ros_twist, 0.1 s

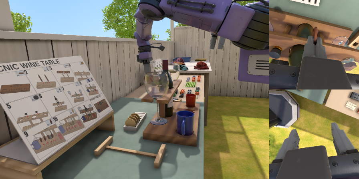R 430 -297 1125, 10 18 -98, 87 -50 -1, 70. L 571 154 1001, -7 -6 -100, 54 -84 2, 5. Base. Camera -105 809 1153, 75 -62 -24, -64 -76 -5

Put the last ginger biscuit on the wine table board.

right_twist: {linear: {x: 0.000, y: 0.000, z: 0.000}, angular: {x: 0.00, y: 0.00, z: 0.00}}
right_gripper: {position: 0.070}
left_twist: {linear: {x: -0.114, y: -0.167, z: 0.104}, angular: {x: 0.11, y: -0.23, z: -0.11}}
left_gripper: {position: 0.006}
cmd_vel: {linear: {x: 0.000, y: 0.000}, angular: {z: 0.00}}
